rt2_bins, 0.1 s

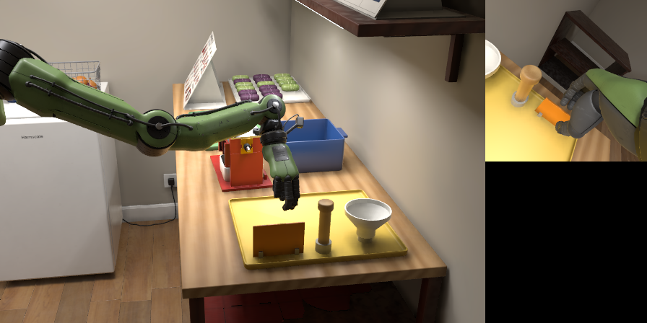R 406 -675 142, 1 2 -100, -70 -71 -2, 29, tips 15 25 124, 23 69 125, 6 69 125, -10 40 66. Base. Camera -650 -1185 763, 79 47 -40, 51 -86 -1

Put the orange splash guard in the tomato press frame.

0 119 127 124 131 132 121 177 128 128 128 128 128 128 128 128 128 128 128 128 128 128 128
